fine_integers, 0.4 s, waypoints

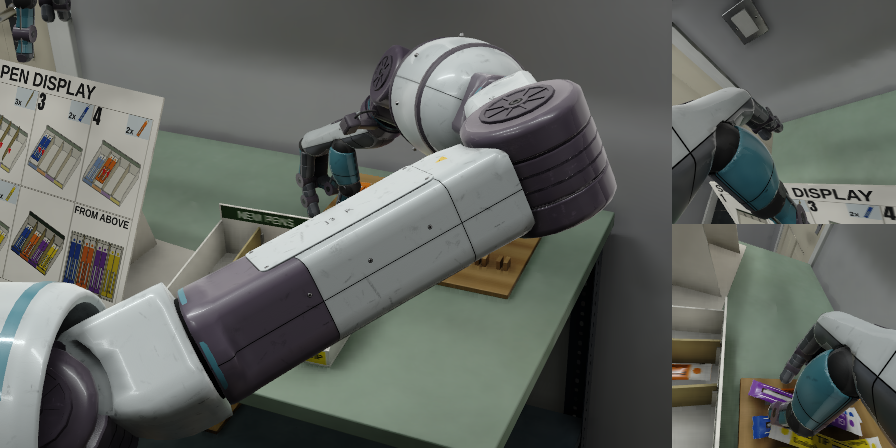R 765 -363 47, -12 12 -98, 70 71 0, 15, tips 22 33 153, 23 83 155, 8 54 93. L 783 6 322, 0 0 -100, -100 0 0, 119, tips 22 14 152, 30 -130 154, 6 -130 154. Base. Camera -589 -543 852, 85 10 -52, 9 -99 -5
76549,-36301,4684,-11263,-27592,-1021,1510,2176,3307,15311,2325,8274,15470,827,5442,9288,78267,619,32151,22209,-22205,-1,11900,2153,1358,15193,2991,-12962,15359,582,-13015,15447,0,0,0

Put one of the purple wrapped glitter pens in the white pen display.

74592,-34673,4684,-11126,-27614,-1019,1553,2159,3256,15330,2296,8355,15508,824,5438,9299,78293,625,32131,22216,-22208,-3,11900,2153,1358,15193,2991,-12962,15359,582,-13015,15447,-26,-53,-3
